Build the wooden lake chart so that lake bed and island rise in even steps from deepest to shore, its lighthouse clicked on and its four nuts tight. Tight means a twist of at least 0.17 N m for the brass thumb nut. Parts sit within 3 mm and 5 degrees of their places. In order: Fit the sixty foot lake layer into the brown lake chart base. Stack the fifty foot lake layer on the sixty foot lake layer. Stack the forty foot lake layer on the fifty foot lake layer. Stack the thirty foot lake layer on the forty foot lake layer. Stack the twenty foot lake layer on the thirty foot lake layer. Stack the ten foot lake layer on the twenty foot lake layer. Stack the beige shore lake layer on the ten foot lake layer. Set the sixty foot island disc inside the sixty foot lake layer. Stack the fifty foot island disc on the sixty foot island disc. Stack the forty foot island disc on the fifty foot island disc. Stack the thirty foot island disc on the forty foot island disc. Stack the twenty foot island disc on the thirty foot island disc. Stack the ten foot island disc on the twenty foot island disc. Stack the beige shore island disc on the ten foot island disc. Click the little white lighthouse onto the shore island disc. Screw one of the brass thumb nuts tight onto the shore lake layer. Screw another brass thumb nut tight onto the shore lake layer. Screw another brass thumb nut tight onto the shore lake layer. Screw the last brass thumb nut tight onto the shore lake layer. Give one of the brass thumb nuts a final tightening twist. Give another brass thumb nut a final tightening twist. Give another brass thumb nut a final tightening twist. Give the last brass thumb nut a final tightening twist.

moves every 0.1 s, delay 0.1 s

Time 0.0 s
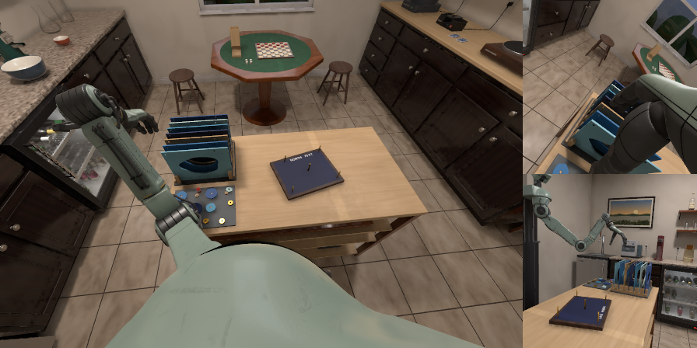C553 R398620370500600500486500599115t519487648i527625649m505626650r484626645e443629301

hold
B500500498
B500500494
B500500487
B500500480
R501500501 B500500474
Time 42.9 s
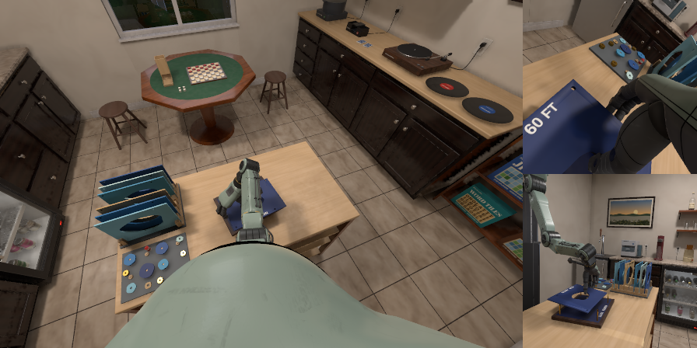C553 R465722358503600500414503449071t521510649i530601650m508600649r486550569e493652294

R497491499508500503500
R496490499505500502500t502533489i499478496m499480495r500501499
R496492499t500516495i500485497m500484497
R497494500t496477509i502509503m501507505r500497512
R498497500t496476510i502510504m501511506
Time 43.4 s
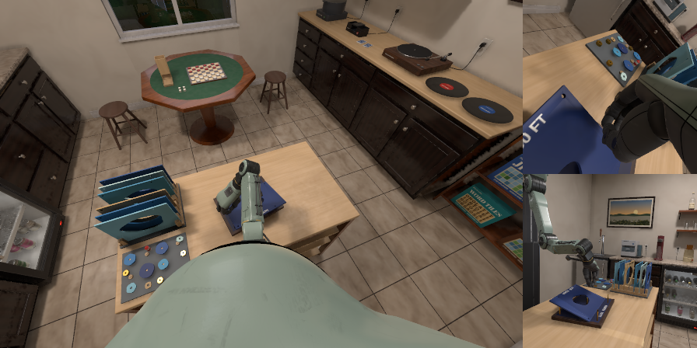C553 R463717358499599510414505450000t523559639i529571646m507570644r486551568e494656286

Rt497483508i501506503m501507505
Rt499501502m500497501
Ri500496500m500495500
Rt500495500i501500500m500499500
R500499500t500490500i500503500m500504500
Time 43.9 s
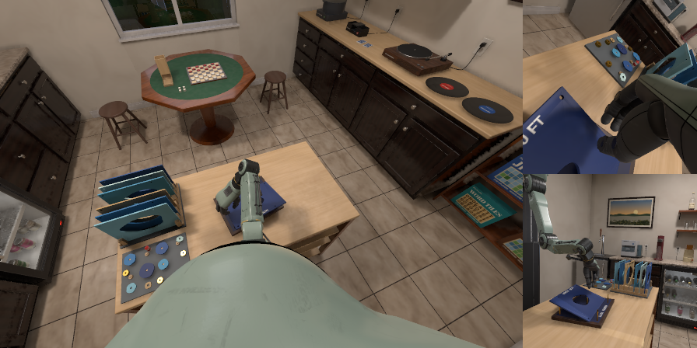C553 R463717358500600510414505450018t519540649i531578650m508578650r486548579e493656286

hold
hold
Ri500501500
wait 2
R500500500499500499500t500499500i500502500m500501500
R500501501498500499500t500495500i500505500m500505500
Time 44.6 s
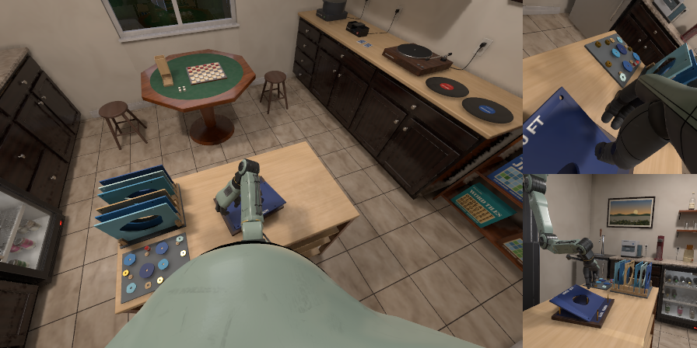C553 R463716358500600510414505450033t519530649i531582650m508582650r486548579e494656286

R501502501496500499500t500492500i500508500m500508500
R501503502495500498500t500489500i500510500m500510500
R501503502495500497500t500489500i500511500m500511500
R501503501495500498500t500489500i500511500m500511500
R501502502495501498500t500489500i500511500m500511500
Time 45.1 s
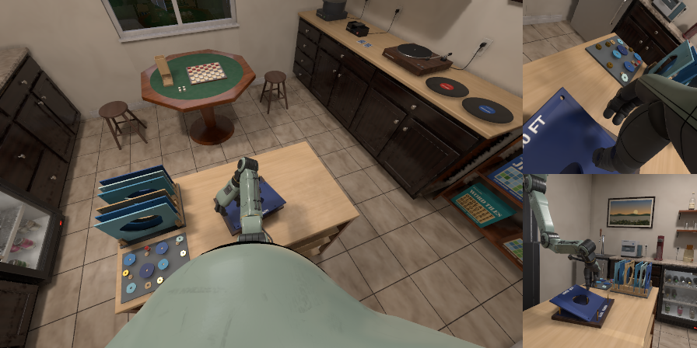C553 R463718358503600502414504449055t519519649i531593650m508593650r486548579e493654291

R501503502495501498500t501488500i500511500m500511500
R501503502495500498500t501490500i500509500m500509500
R502503501495500497500
R501503502496500497500
R501503501495500498500
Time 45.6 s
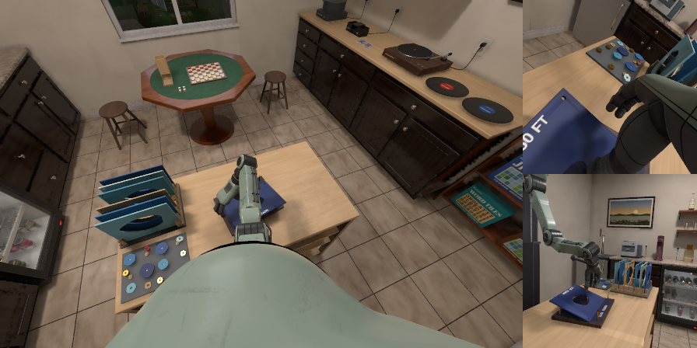C553 R464719358507599492414502449086t520503649i531609650m508609650r486548579e492649298

R501503502495500498500
R501503502495500498500
R501503502495500498500
R501503502495500498500
R501504501496500498500
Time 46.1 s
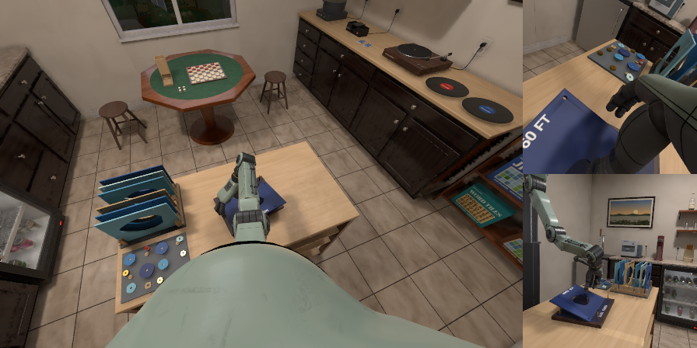C553 R465721359511598483414501449088t520502649i531609650m508609650r486548579e491644306

R501504500497500498500
R501506499498500499500
R502508498
R502509497
R502509497
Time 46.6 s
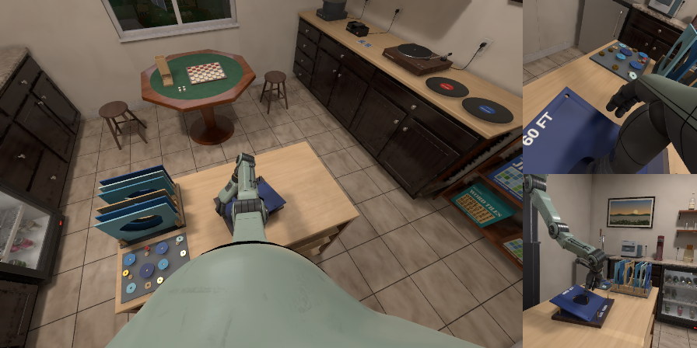C553 R466724358513596477414500449088t520502649i531609650m508609650r486548579e490639312

R501508498
R501505499
hold
hold
R500500500
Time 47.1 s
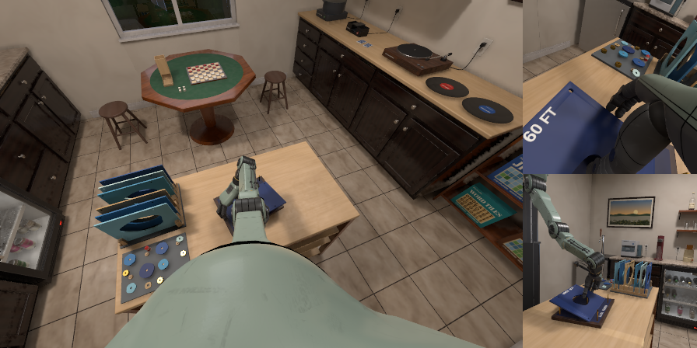C553 R466728357513597478414500449088t520502649i531609650m508609650r486548579e490638312

hold
Rt500501500i500498500m500498500
Rt500504500i500495500m500495500
Ri500495500
Rt500504500i500495500m500495500
Rt500499500i500495500m500495500
Ri500495500m500495500
